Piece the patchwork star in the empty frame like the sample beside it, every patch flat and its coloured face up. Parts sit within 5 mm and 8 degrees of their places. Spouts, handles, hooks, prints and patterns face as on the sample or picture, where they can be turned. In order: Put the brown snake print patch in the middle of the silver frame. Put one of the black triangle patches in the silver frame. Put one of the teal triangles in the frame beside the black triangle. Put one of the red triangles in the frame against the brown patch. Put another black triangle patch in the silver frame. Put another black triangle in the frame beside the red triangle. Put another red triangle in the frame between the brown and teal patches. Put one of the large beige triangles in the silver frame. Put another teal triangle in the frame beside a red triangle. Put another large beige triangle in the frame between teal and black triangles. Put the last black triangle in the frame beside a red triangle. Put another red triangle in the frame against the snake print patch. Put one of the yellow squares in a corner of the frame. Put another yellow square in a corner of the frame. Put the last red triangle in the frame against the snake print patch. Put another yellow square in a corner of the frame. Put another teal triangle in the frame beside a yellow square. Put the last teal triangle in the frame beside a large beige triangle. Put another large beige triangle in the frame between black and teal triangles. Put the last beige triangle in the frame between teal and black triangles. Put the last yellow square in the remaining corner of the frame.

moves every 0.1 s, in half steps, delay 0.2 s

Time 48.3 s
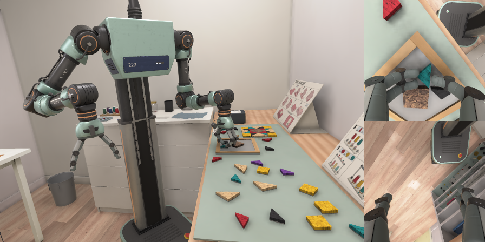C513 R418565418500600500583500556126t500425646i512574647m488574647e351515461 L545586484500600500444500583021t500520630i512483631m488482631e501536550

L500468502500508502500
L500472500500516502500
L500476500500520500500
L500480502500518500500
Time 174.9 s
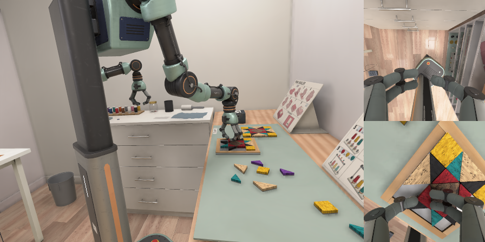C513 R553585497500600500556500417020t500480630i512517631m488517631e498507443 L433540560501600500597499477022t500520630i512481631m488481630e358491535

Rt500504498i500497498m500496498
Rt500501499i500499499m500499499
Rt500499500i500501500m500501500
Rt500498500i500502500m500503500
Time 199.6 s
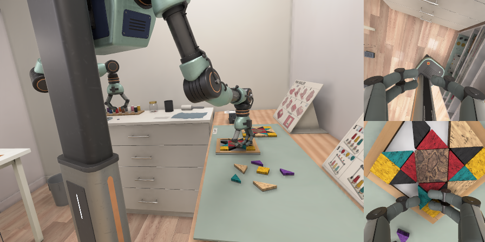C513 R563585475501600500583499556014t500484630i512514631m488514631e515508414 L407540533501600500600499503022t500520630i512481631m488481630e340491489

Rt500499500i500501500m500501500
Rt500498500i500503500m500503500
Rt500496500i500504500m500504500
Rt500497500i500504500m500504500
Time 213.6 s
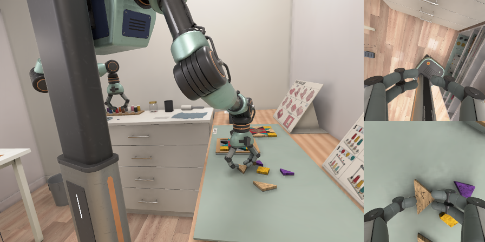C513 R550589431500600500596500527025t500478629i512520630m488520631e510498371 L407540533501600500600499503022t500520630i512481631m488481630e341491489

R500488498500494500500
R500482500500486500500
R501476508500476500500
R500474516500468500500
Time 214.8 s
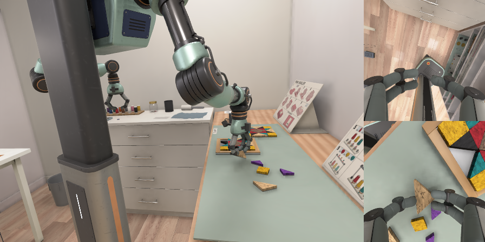C513 R552581446500600500572500569025t500478629i512520630m488519631e511503381 L407540533501600500600499503022t500520630i512481631m488481630e341491489

R507500553500464500500
R507498555500464500500
R507498555500464500500
R507500551500464500500
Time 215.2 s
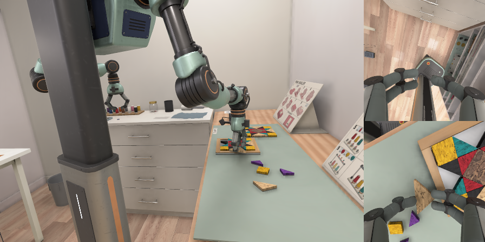C513 R553581458500600500552500585025t500478629i512520630m488519631e510507393 L407540533501600500600499503022t500520630i512481631m488481630e341491489

R507502549502468500500
R504504539502474500500
R503504526500484498500
R501502514500492498500
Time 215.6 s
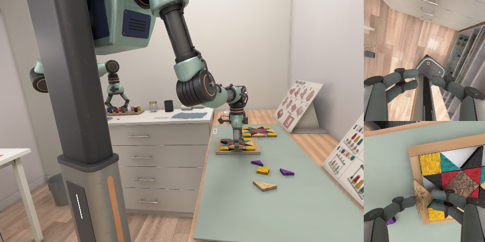C513 R555582470500600500527500596025t500478629i512520630m488519631e510509405 L407540533501600500600499503022t500520630i512481631m488481630e341491489

R500500504
R500500500
R500500498
hold
hold
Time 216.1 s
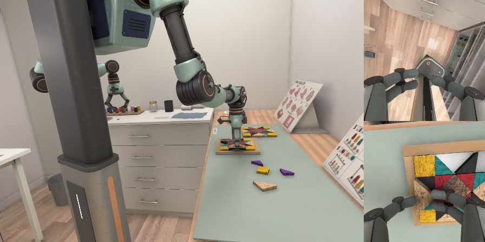C513 R555583473501600500521500598025t500478629i512520630m488519631e510509410 L407540533501600500600499503022t500520630i512481631m488481630e340491489

R500502498500498502500t500506497i500496499
R500506500500496502500
R500508500
R500508498
R500508500
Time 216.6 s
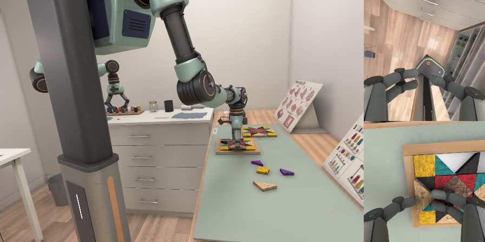C513 R556584473500600500519500598025t500478629i512520631m488520631e510509410 L406540533501600500600499503022t500520630i512481631m488481630e340491489

R500506502
hold
R498500498t500504498i500497499m500497499
Rt500501500i500499500m500499500
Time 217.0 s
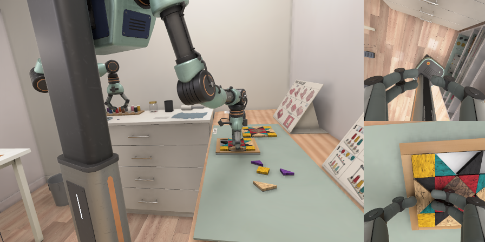C513 R556586474500600500519500598025t500478629i512520631m488520631e510509411 L407540533501600500600499503022t500520630i512481631m488481630e340491489

R498498498t500499500i500501500m500501500
Rt500498500i500502500m500502500
Rt500496500i500504500m500504500
R500498498t500497500i500504500m500504500
hold
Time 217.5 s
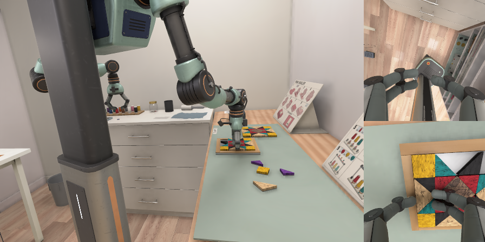C513 R556586474500600500519500598027t500476629i512521631m488521631e510509411 L407540533501600500600499503022t500520630i512481631m488481630e340491489

hold
hold
R500490498
R499482494t500497500i500503499m500503499
R499482470500502500500m500504499
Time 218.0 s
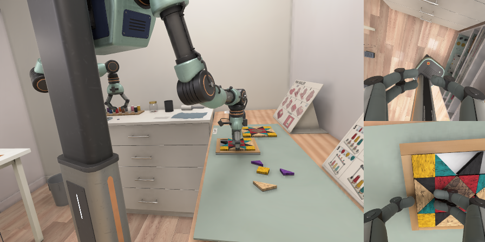C513 R556586474500600500519500598033t500474629i512524631m488524631e510509411 L407540533501600500600499503022t500520630i512481631m488481630e340491489

R500488442500506500500i500503500m500503500
R503494410500512500500
R502496392500514500500
R503498384500514500500
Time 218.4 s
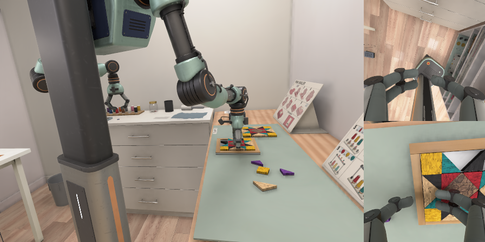C513 R556583470500600500520500598038t500472629i512527630m488527630e510509405 L407540533501600500600499503022t500520630i512481631m488481630e340491489

R503500384500514500500
R501500386500514500500
R501498386500514500500
R501498382500514500500
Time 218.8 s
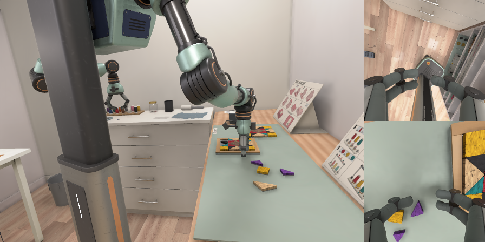C513 R556582448500600500530500595039t500471629i512528631m488528631e514502381 L407540533501600500600499503022t500520630i512481631m488481630e340491489

R501498384502514500500
R501500388502514500500
R501500388500514500500
R502508398498512500500
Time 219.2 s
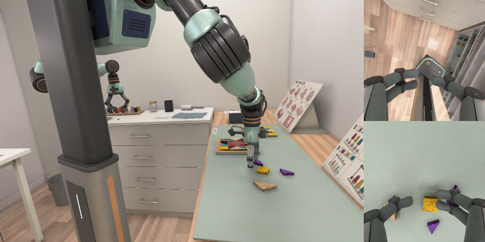C513 R557582421500600500541500591039t500471629i512528631m488528631e522485360 L407540533501600500600499503022t500520630i512481631m488481630e341491489

R502514416500510500500
R501512450500506500500
R498506476
R499502494
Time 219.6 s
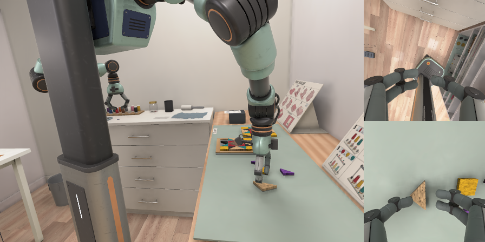C513 R557584400500600500549500587039t500471629i512528631m488528631e528470351 L407540533501600500600499503022t500520630i512481631m488481630e341491489

hold
hold
hold
R500508500500502500500
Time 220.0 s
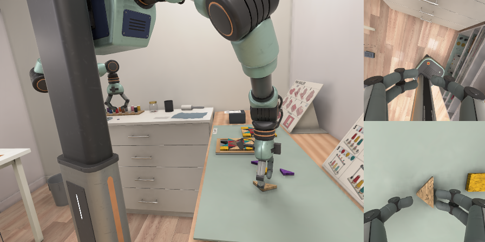C513 R557585397500600500549500587039t500471629i512528631m488528631e528469350 L407540533501600500600499503022t500520630i512481631m488481630e341491489

R500518500
R498520500
R498518500t500506500i500496500m500496500
Rt500507500i500495500m500495500
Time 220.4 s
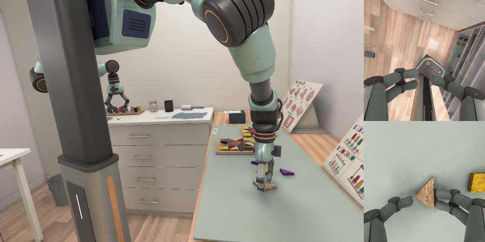C513 R557588397500600500550500587039t500471629i512528631m488528631e527471351 L407540533501600500600499503022t500520630i512481631m488481630e341491489

Ri500495500m500495500
Rt500498500i500499500m500499500
Rt500500499i500499499m500498499
Rt500502498i500498498
R498498500t500502499i500498499m500498499
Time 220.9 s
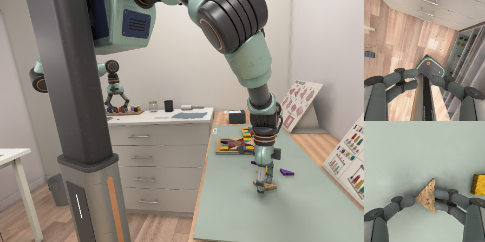C513 R557589397500600500550500587033t500475630i512524631m488524631e524474352 L407540533501600500600499503022t500520630i512481631m488481630e341491489

Rt500503499i500497500m500497499
hold
R500496500t500504499m500497499
R500494500500498500500i500496499m500496499
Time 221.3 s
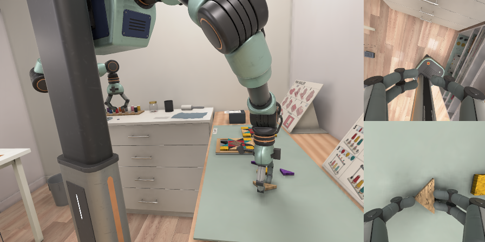C513 R557589397500600500550500586031t500475629i512523630m488523630e524474352 L407540533501600500600499503022t500520630i512481631m488481630e341491489

R500488500500492500500t500505498
R498482500500484500500i500495498m500495499
R497476506500474500500
R496474518500466500500
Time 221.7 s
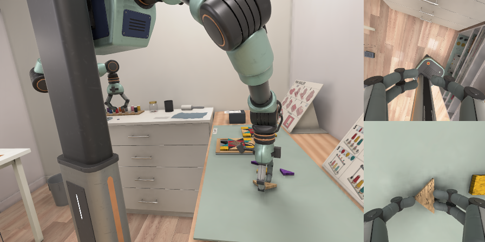C513 R557588397500600500547500588031t500475630i512523631m488523631e525473351 L407540533501600500600499503022t500520630i512481631m488481630e341491489

R495474534500462500500
R491476549500460500500
R490484563500462500500
R489492573500460500500
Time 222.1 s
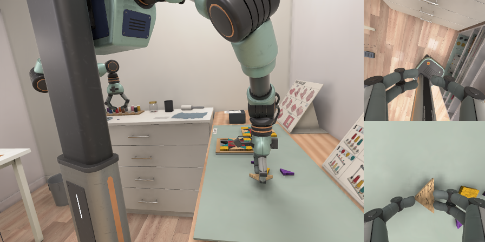C513 R556583401500600500524500597031t500475630i512523631m488523631e529469351 L407540533501600500600499503022t500520630i512481631m488481630e341491489

R489496577500462500500
R489498577500462500500
R489500577500462500500
R488500579500460500500
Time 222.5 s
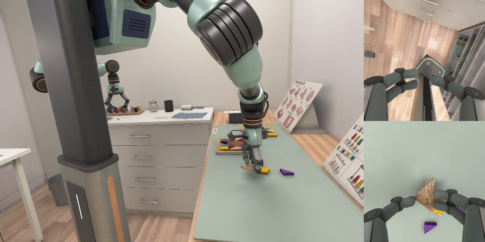C513 R554581417500600500496500600031t500475630i512523631m488523631e524479356 L407540533501600500600499503022t500520630i512481631m488481630e341491489

R487498577500460500500
R487498575500462500500
R489498577500462500500
R489500577500460500500
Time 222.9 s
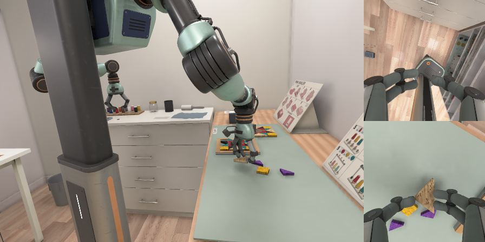C513 R552581433500600500467500595031t500475630i512523631m488523631e516493367 L407540533501600500600499503022t500520630i512481631m488481630e341491489

R489500575500460500500
R489498573500462500500
R489498575500462500500
R487498575500460500500
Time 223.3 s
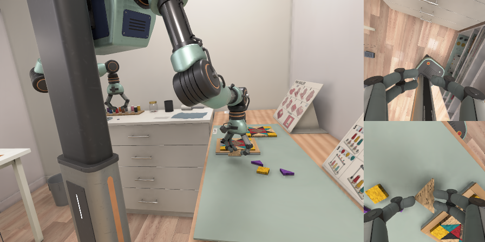C513 R549581449500600500442500582031t500475630i512523631m488523631e509504382 L407540533501600500600499503022t500520630i512481631m488481630e341491489

R487498575500460500500
R489498577502460498500
R489500575502462500500
R489500575500462500500
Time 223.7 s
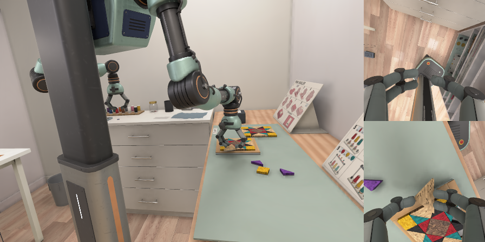C513 R547581466500600499421500562031t500475630i512523631m488523631e504509399 L407540533501600500600499503022t500520630i512481631m488481630e341491489

R489498575500462500500
R489498573500462500500
R490502563500464498500
R491504547502470498500
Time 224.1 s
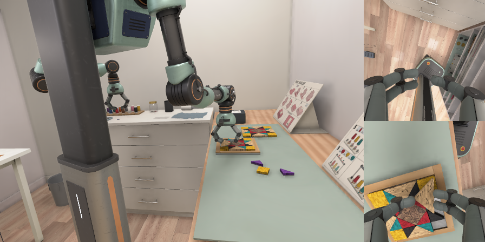C513 R545581480500600500409500541031t500475630i512523631m488523631e501511415 L407540533501600500600499503022t500520630i512481631m488481630e341491489

R495504530502482500500
R499502514500492500500
R500502504500496500500
hold
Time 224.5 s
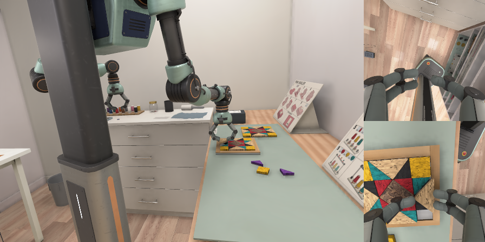C513 R543582491500600500402500521031t500475630i512523631m488523631e500509425 L406540533501600500600499503022t500520630i512481631m488481630e340491489

hold
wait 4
R500498496
hold
hold
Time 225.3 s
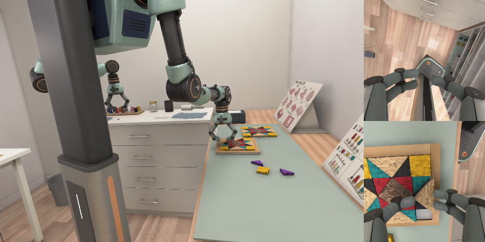C513 R543583492500600500402500519031t500475630i512523631m488523631e500509426 L406540533501600500600499503022t500520630i512481631m488481630e340491489

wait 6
R500502498
R502506498
R502508498
R500508496
